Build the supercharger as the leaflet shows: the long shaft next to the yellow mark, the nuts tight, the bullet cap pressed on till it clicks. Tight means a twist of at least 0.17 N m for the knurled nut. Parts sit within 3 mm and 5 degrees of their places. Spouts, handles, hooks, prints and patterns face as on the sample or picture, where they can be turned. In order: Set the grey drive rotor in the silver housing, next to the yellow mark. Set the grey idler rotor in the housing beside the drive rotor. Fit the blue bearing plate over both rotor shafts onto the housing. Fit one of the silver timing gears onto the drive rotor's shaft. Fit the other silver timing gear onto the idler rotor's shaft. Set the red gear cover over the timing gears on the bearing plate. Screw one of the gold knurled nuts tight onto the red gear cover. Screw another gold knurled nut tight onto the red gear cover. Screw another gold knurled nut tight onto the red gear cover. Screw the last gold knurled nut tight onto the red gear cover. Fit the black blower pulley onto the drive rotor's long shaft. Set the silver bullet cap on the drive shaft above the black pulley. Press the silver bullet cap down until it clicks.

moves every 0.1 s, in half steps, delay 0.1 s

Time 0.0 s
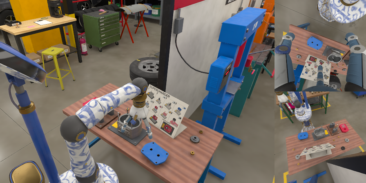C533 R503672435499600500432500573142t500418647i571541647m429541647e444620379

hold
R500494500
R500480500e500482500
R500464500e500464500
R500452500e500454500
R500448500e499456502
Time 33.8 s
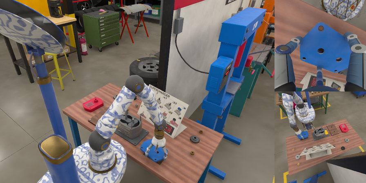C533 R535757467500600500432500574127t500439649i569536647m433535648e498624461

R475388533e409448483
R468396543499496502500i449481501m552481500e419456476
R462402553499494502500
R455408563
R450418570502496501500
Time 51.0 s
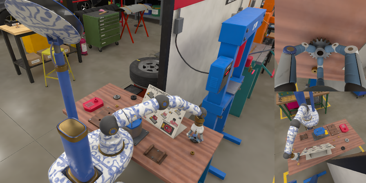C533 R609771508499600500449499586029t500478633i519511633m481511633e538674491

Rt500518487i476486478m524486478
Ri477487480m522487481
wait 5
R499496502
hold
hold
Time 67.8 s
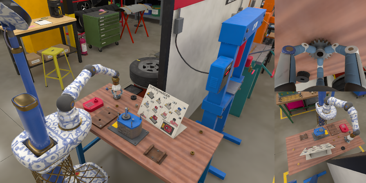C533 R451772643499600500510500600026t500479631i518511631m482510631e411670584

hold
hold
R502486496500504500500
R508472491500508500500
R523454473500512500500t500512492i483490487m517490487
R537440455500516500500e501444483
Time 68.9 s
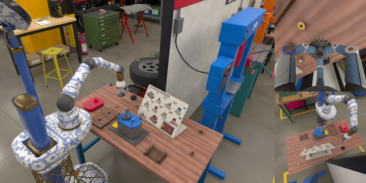C533 R465751625499600500529500596026t500479632i518511631m482510631e413651577

R546428420500518500500
R544430419500520500500
R540434417497520501500
R538434416497518501500e501458463
R537434416498518499500
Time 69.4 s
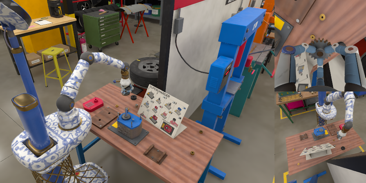C533 R477733604499600500545500589026t500479632i518510631m482510631e415636566

R534436412498518499500
R533438410498518499500
R532440407500518500500
R528444405500518500500
R525446402497518501500
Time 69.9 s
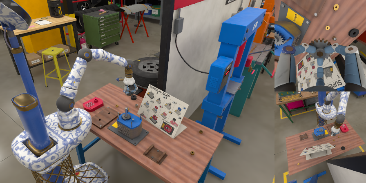C533 R486717581499600501559500581026t500479632i518510631m482510631e416625554

R523450401497518501500
R521456400500518500500
R517460396500518500500e500478465
R514468393497518501500e501482468
R511480394497518501500e504486467
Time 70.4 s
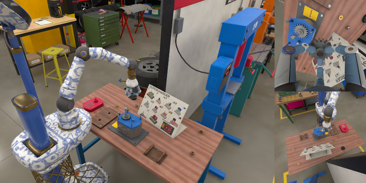C533 R492706554499600500571500570026t500479632i518510631m482510631e416618543

R508498392498520499500t500517488
R502516394500518500500
R500542410500518500500
R497564431498518499500
R496578455498518499500
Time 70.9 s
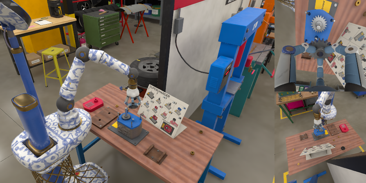C533 R493711529499600501582500557026t500479632i518511631m482510631e419615535

R497580472498518499500
R499562487498518499500
R500540496500518500500
R498516499
R498504499500504500500
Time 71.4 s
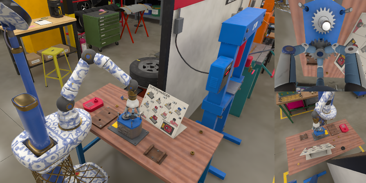C533 R493727523499600500590501543026t500479632i518511631m482510631e426620537

hold
hold
R501508503499498502500e506510511
R502520505
R503526508500498504500
R502524505
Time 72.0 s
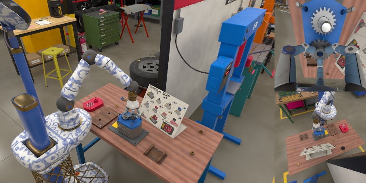C533 R493730524498600500590502543026t500479632i518511631m482510631e428622539

R501520503
R499518502
R500514500500500500500
R500512500
R500516500
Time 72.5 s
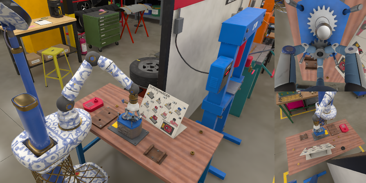C533 R493735525497600500590503544026t500479632i518511631m482510631e431625540

R500518500
R500518500
R500518500
R500518500
R500516500
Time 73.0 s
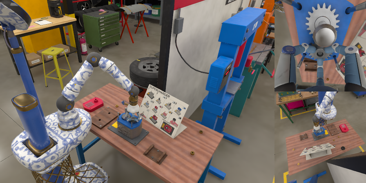C533 R493739525497600500590503543026t500479632i518511631m482510631e433627541

hold
Rt500517488i478486482m522488483
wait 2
R500506500t500509494i488492492m512493492
R500500500t500499500i499500500m501500500
Ri500501500m499500500
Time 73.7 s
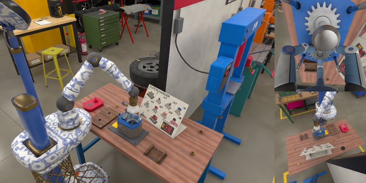C533 R493740525497600500590503543026t500479631i518510631m482510631e433627541

Rt500498500i501501500m499501500
Rt500498500i502501500m498501500
R500500500t500497500i502501500m498501500
Rt500495500i505503501m495503501
Ri506504501m494504501
Rt500498501i506504502m494504502
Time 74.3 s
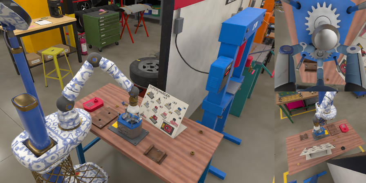C533 R493740524497600500590503543035t500473632i521512631m478512631e433627541

Rt500499501i505503502m495503502
R500492500
R500478500i503502501
R500452504500498500500i501500500m500500501
R500424509500496500500i498499500m502499500
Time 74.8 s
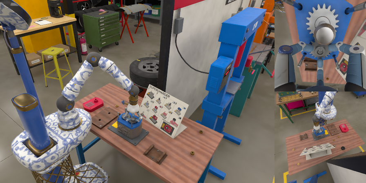C533 R493737525497600500590503544045t500471633i527516633m473516633e432626540

R500404515500496500500
R497398523500494500500m502499499e453466493
R488400532500494500500
R478406541500494500500
R465416550500494500500
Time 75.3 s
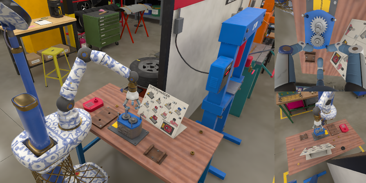C533 R492712531498600500588502548042t500472633i525515633m475514633e421617537

R451430562
R437450569501494503500
R428472571501494503500
R423492571502494501500
R420506570500494500500
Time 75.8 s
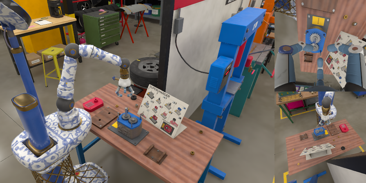C533 R476698547497600500585502552041t500472633i525515633m475514633e404609531

R418518569500494500500
R419526565502494501500
R420534563502494501500
R421540562502494501500e477498503
R421544562502494501500
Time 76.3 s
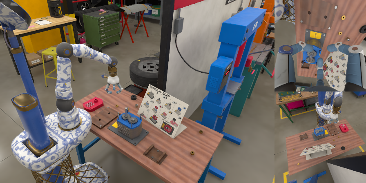C533 R455705564498600500582501557041t500472633i525515633m475514633e395605525

R422546560502494501500
R423548556502494501500
R426552555502494501500
R426556555502494501500
R426558555502494501500
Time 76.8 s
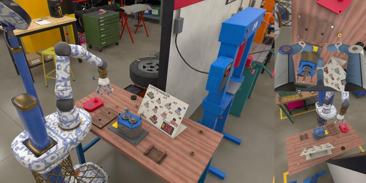C533 R434718579499600500579501561041t500472633i525515633m475514633e390607531

R429558554502494501500
R429560552502494501500
R431562553502494501500e471528557
R431562553502494501500
R433564554503494499500
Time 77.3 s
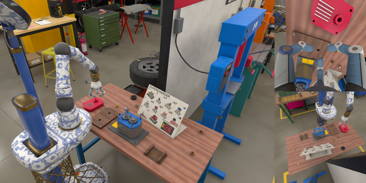C533 R415734592499600500576501565041t500472633i525515633m475514633e384612544

R436566553503494499500
R439566550502494501500
R445564546502494501500
R456554536502494501500
R473536523502494501500
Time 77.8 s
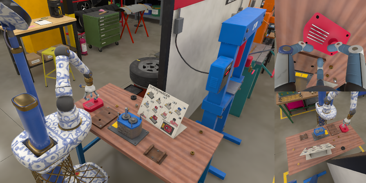C533 R399751605499600500572501569041t500472633i525515633m475514633e376623560

R488520512502494501500
hold
hold
hold
hold
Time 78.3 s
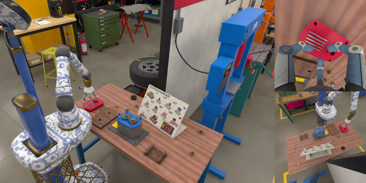C533 R396755607499600501570500571041t500472633i525515633m475514633e375627563

Rt500497502i503501502m497502502
Rt500478509i519511510m481511510
Rt500448508i546526509m454526510
Rt500435498i562536496m438536497
Rt500443487i554531486m447531486
Ri532518484
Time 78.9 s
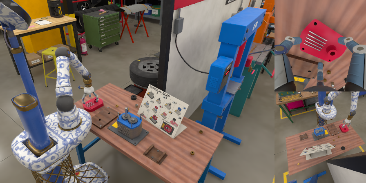C533 R396755607499600501570500571132t500426642i564537645m436537645e375627563

Rt500484490m487507490
hold
hold
R499516497t500507506i495497503m506496504
R498532495498500499500t500512510i489494507m512494508
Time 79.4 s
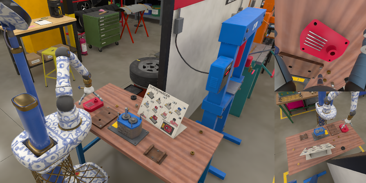C533 R396755607499600501570500571142t500392627i596555629m404555629e375627563

R498544495t500512510i489494508m512494509
R500546496t500512509i489494508m511494508
R499540497500500500500t500503501i496498502m504498502
R501530498t500513506i482490509m517490509
R500516500t500502502i497498503m503498503
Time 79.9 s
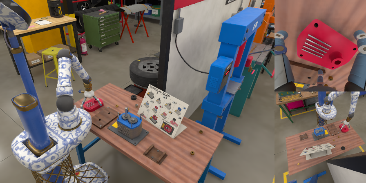C533 R396765606499600499570501571142t500407639i582547638m419547639e377633569

Rt500506503i491494505m509494505
Rt500497500i504502499m495502499
Rt500499500i502501500m499501500
Rt500503503i498500503m502499503
Rt500511505i492496504m510495504
Rt500513504i489494504m511494503
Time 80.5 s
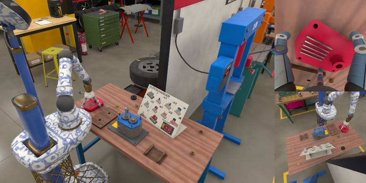C533 R396768606499600500570501571142t500411642i577544643m424544643e377634570

Rt500511502i489493502m511494501
Rt500505500i502501499m497502499
hold
Rt500502502i479489506m522489506
Rt500517505i458477505m543476504
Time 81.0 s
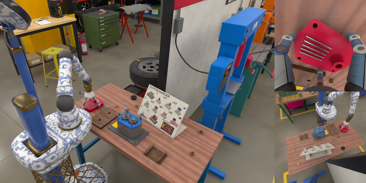C533 R396768606499600500570501571142t500424646i572541645m428541645e377634570

Rt500532504i444468499m556468498
Rt500533504i446473499m553473498
Rt500533504i446475499
Rm553477498
Rt500532503
hold
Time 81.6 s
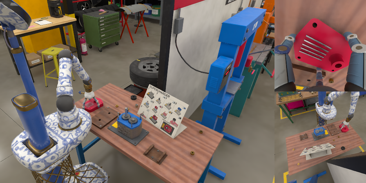C533 R396767606499600499570501571136t500425648i569534647m432534647e377634570

hold
R500496500
R501488498500498500500
R504466495500488500500
R510440491501476498500i445477498m554477497
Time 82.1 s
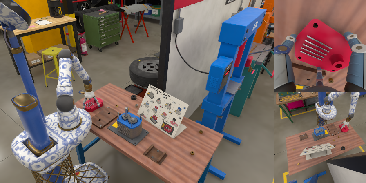C533 R396766605499600499569502572135t500426648i569534647m432534647e377633570

R525418478501470498500
R540408463500468500500e515438435
R554410451500468500500
R560416447500466500500
R567424442500466500500
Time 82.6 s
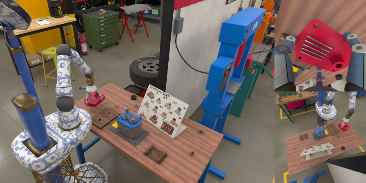C533 R405745597499600500546501589135t500427648i569534646m432534647e381619556

R570430439498468499500t500529503i444476498m555478497
R572434435498468499500
R574438434498468499500
R577442433498468499500
R577444433500468500500
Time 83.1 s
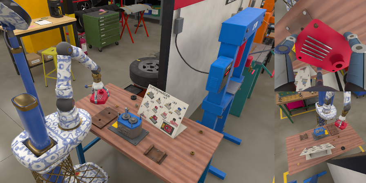C533 R424728582499600500517501598135t500427648i569535646m433534647e390609536

R578446431501468498500
R579450429499468497500
R579452429498468499500t500528503i443476498m556478497
R580454430498468499500
R584458427498468499500
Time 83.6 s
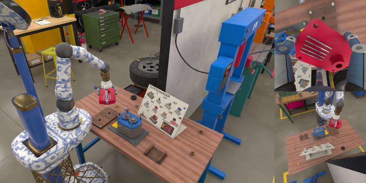C533 R445715564499600500487500599135t500427648i569535646m433534647e395605522

R584460427498468499500
R582462427500468500500
R582466427500466500500t501527503i443477498
R585470426498468499500
R585476426498468499500
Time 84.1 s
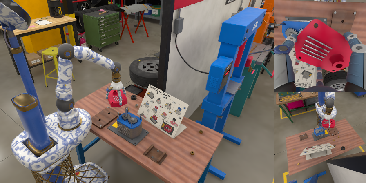C533 R467706545499600500458500591135t500427649i569535646m433535647e399605519

R585482424499468497500e544516524
R583490425501468498500
R571504437500468500500
R556518450498468499500t501526503m557478497
R534526471499466497500
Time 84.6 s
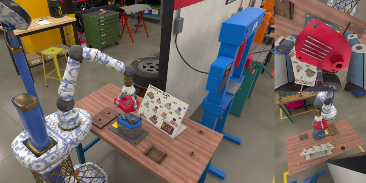C533 R488704527498600500434499575135t500427649i569535646m433535647e412609525

R515524487501468498500
R503514497500480500500
Rt501525503i442478498
hold
hold
